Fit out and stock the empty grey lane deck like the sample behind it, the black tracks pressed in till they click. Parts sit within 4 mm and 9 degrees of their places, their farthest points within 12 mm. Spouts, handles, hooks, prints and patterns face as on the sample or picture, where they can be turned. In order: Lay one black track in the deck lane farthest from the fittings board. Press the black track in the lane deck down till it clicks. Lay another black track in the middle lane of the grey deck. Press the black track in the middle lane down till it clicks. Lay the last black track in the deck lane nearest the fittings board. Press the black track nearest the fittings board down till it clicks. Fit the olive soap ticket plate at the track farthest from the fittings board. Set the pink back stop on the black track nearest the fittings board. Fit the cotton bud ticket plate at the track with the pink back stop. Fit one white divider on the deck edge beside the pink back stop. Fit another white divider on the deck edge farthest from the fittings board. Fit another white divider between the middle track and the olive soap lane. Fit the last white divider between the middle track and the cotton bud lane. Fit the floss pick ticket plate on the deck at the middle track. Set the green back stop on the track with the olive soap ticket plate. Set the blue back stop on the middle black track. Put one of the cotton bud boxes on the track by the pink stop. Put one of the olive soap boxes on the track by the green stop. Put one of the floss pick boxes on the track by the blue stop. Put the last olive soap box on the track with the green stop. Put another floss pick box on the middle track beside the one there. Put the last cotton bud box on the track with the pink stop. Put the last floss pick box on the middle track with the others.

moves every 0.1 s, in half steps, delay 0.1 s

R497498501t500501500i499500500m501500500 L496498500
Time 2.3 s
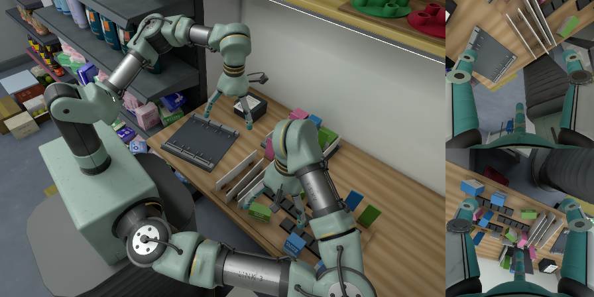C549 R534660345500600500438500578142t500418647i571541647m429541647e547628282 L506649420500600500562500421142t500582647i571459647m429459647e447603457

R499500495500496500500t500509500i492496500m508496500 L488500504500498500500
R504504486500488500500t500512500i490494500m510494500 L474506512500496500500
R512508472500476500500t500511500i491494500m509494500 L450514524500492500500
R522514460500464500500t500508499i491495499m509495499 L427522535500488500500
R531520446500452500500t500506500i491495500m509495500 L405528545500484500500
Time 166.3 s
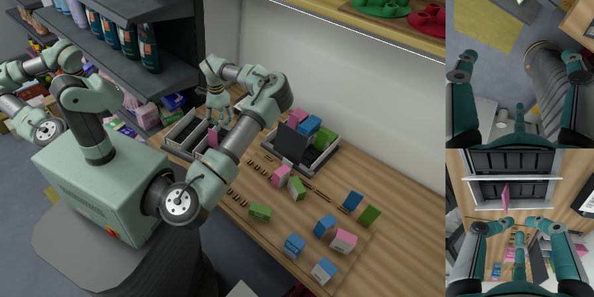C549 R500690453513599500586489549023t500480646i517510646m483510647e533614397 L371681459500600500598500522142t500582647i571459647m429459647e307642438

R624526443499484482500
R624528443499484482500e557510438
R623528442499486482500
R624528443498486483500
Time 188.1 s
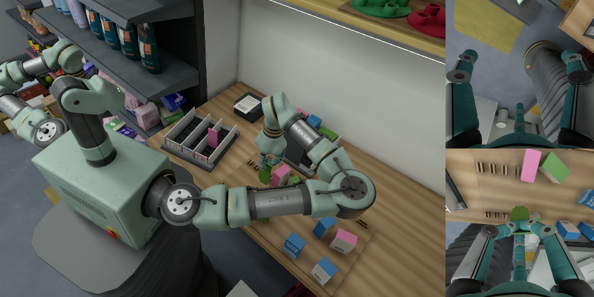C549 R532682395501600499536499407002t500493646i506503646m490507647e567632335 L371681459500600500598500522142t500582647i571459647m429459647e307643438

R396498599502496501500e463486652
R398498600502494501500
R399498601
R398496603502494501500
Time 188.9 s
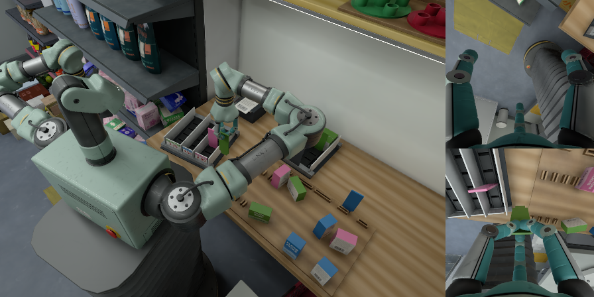C549 R498682430500600499541499409002t500493646i506503646m489507647e550628383 L371681459500600500598500522142t500582647i571459647m429459647e307642438

R400498600
R400496600503494500500
R399496601
R399496601500494500500
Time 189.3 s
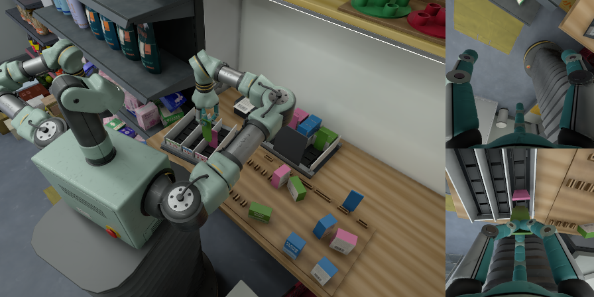C549 R481682447500600499544499410002t500493646i506503646m489507647e533627401 L371681459500600500598500522142t500582647i571459647m429459647e307642438

R403504599
R407516595502494501500
R425540576
R451564548
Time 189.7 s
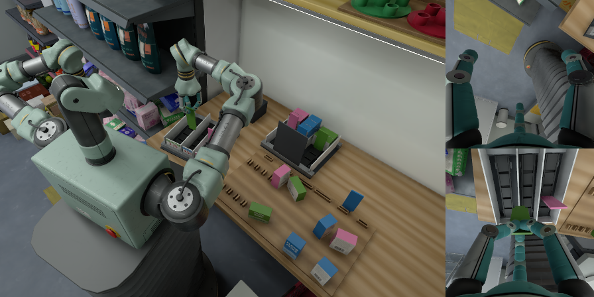C549 R464683465501600499546498411002t500493646i506503646m489507647e513626414 L371681459500600500598500522142t500582647i571459647m429459647e307642438

R478574521
R496566505m516492491e490554513
R501542498e498540506
R501520496
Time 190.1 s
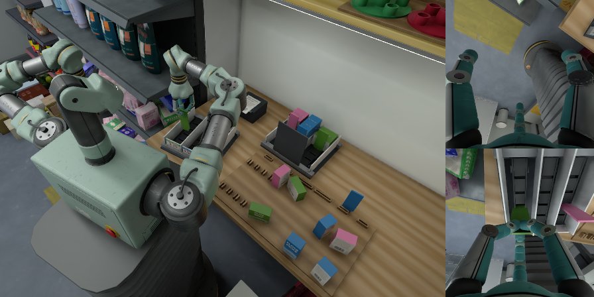C549 R458694471500600499547499412002t500493646i506503646m490507647e505634418 L371681459500600500598500522142t500582647i571459647m429459647e307642439

hold
hold
hold
hold
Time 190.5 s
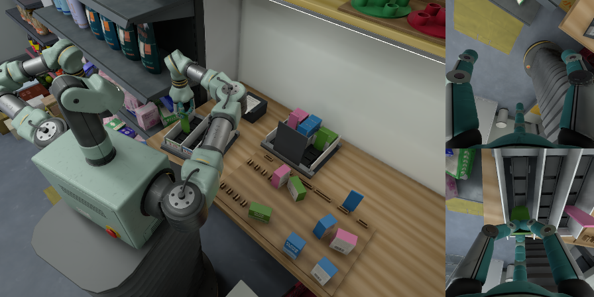C549 R458697471500600500547500412002t500493646i506503646m490507647e505636418 L371681459500600500598500522142t500582647i571459647m429459647e307642439

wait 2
R502498494
R505498494
Rt501510495i487496493
hold
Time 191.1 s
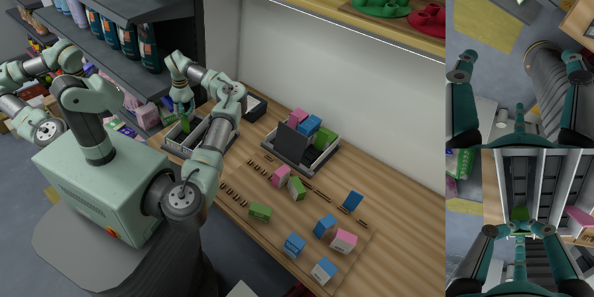C549 R458697471500600500547500412002t500493646i506503646m490507647e505637418 L371681459500600500598500522142t500582647i571459647m429459647e307642439

hold
hold
R498500496499500502500t501509495m516490490
R498504496496502505500
R498508496
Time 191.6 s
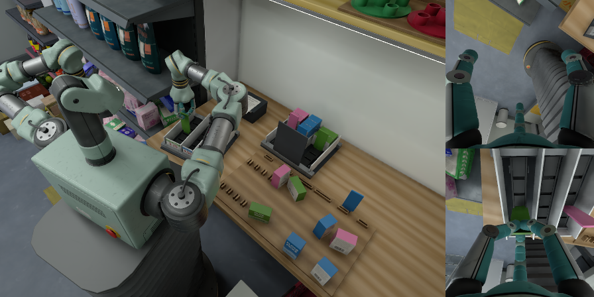C549 R458697471500600499547500412002t500494646i506504646m490507647e506637418 L371681459500600500598500522142t500582647i571459647m429459647e307642439

R501510496
R501512496
R501512496
hold
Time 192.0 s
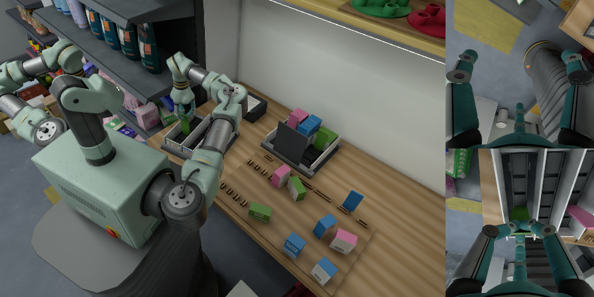C549 R458699471498600498547499412002t500494646i506504646m490507647e506638418 L371681459500600500598500522142t500582647i571459647m429459647e307642439

hold
hold
R501506498
R501512498t501516491i479491486m524486483
R502516497t501523484i471486476m532481472
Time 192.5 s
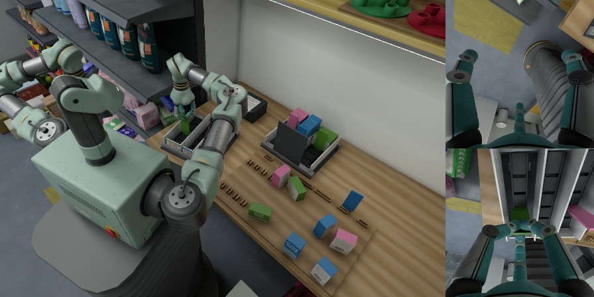C549 R458700471498600498547499412002t500494646i506504646m490507647e506639418 L371681459500600500598500522142t500582647i571459647m429459647e307642439

R501518496t501523483i471485475m533481471
R501520496t501523484
R501520496t501522485i471483474m532481473
Rt501522485
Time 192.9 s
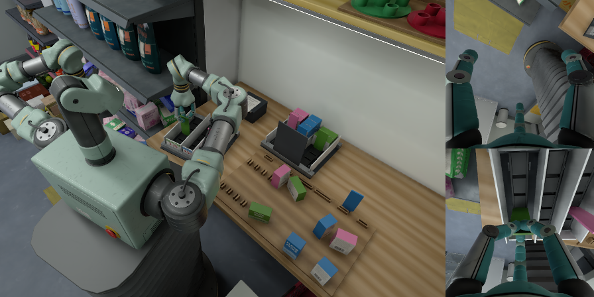C549 R458702471498600498547499412000t500495645i506504646m490507646e506641418 L371681459500600500598500522142t500582647i571459647m429459647e307642439

hold
R502506497
R502498497
hold
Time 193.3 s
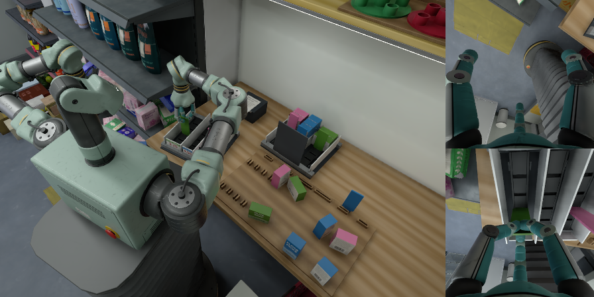C549 R458702471498600498547499412000t500495645i506503646m491507646e506641418 L371681459500600500598500522142t500582647i571459647m429459647e307642439

hold
R501498496
hold
hold
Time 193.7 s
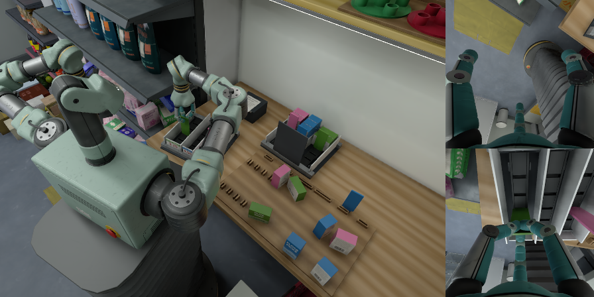C549 R458702471498600498547499412000t500495645i506503646m491507646e506641418 L371681459500600500598500522142t500582647i571459647m429459647e307642439

hold
Rt500512493i484491489m518489489
Rt500499500i499500500m501500500
Rt500499500i501501500m499501500
Rt500498500i502501500m498501500
Rt500497499i503502499m498501499
Rt500491500i507504500m494503500
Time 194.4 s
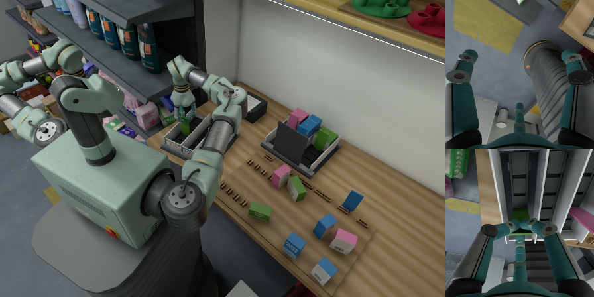C549 R458702471498600498547499412006t500492646i508504646m488509647e506641418 L371681459500600500598500522142t500582647i571459647m429459647e307642439

Rt500488500i509505500m491504499
Rt500491501m494503500
Ri504503501m499500501
Rm502498501
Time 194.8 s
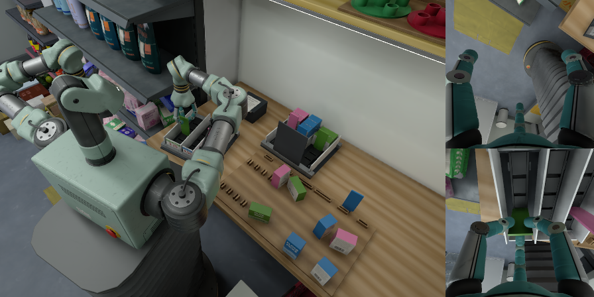C549 R458703471498600498547499412025t500481646i516509646m481512646e506641418 L371681459500600500598500522142t500582647i571459647m429459647e307642439

R501488496
R502472497
R512454492
R529440480
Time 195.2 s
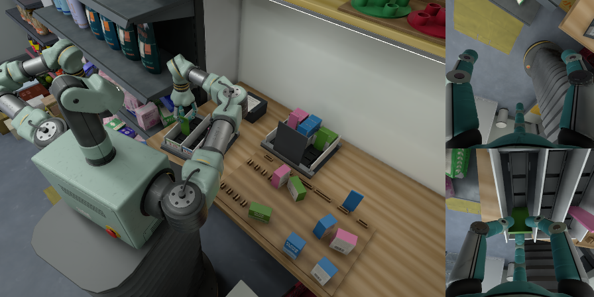C549 R458700471498600498547499412024t500480647i517510647m483510647e506640418 L371681459500600500598500522142t500582647i571459647m429459647e307642439

R557444464
R586460443500502500500
R609480431
R619492424e612498436
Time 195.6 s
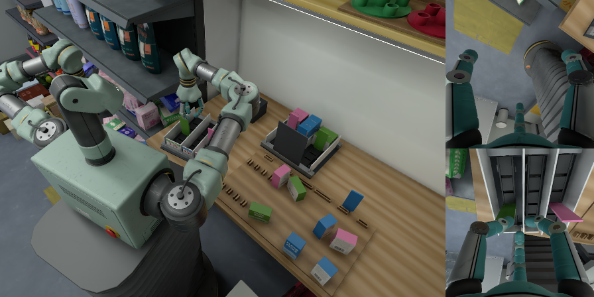C549 R468692465498600498546499411024t500480647i517510647m483510647e514634414 L371681459500600500598500522142t500582647i571459647m429459647e307642439

R623496422498502499500e613506426
R623496422e608506419
R622496423e598500415
R622496423500502500500
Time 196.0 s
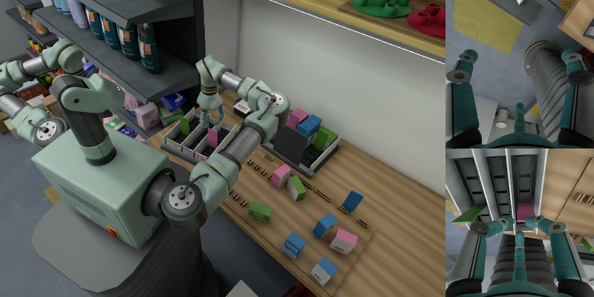C549 R488692453498600498545499411024t500480647i517510647m483510647e534634402 L371681459500600500598500522142t500582647i571459647m429459647e307642438

R622496423
R623496422501502498500
R622494423
R621496422500502497500
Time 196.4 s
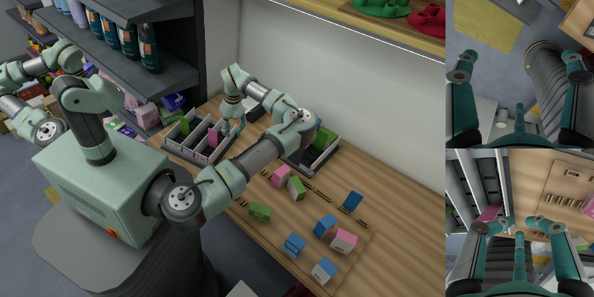C549 R509692440498600499544500410024t500480647i517510647m483510647e549633386 L371681459500600500598500522142t500582647i571459647m429459647e307643438

R622496423
R622496423500502500500
R622496423500502500500
R622496423
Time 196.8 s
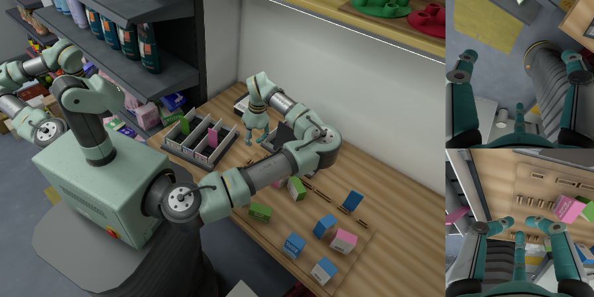C549 R529691428499600499544500410024t500480647i517510647m483510647e560632367 L371681459500600500598500522142t500582647i571459647m429459647e307643438

R622496423
R622496423501502498500
R622496423
R622496423
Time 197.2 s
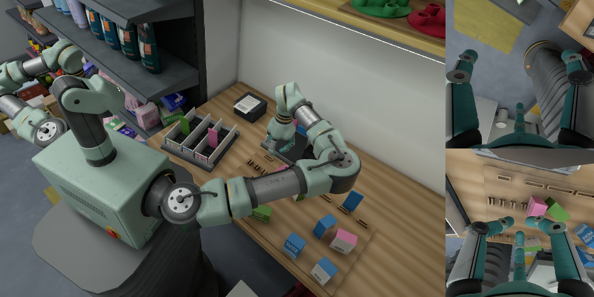C549 R550691416499600499543500410024t500480647i517510647m483510647e565632349 L371681459500600500598500522142t500582647i571459647m429459647e307643438

R622496423498502499500
R621496422498502499500
R619496424
R619496424501502498500
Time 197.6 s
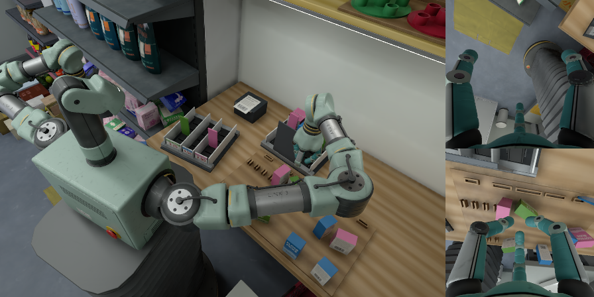C549 R570691403499600499542500409024t500480647i517510647m483510647e567633335 L371681459500600500598500522142t500582647i571459647m429459647e307643438

R621496425
R621496425501502498500
R621494425
R618496425500502497500
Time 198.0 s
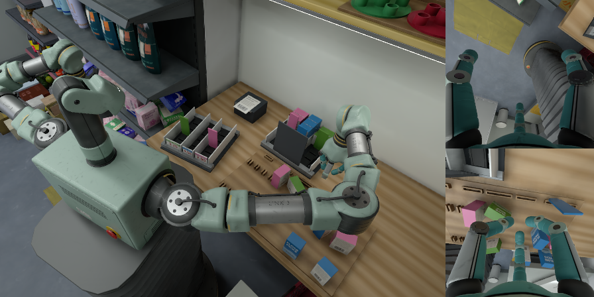C549 R590690391499600500541500409024t500480647i517510647m483510647e567634325 L372681459500600500598500522142t500582647i571459647m429459647e307642438

R612500430500502497500
R597506439
R572516455
R542524472
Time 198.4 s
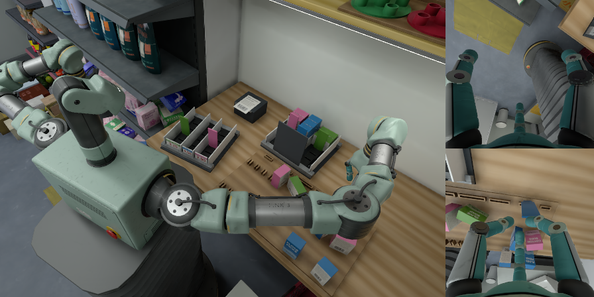C549 R609691380500600500540500408024t500480647i517510647m483510647e567635323 L372681459500600500598500522142t500582647i571459647m429459647e307642438

R518526487
hold
hold
R497498498
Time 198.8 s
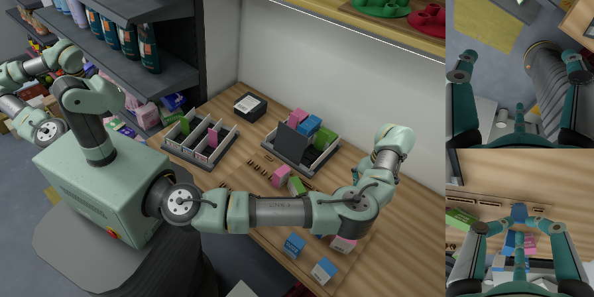C549 R613695378500600500540500408024t500480647i517510647m483510647e567636324 L372681459500600500598500522142t500582647i571459647m429459647e307642438

hold
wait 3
R496496499
R494496501
hold
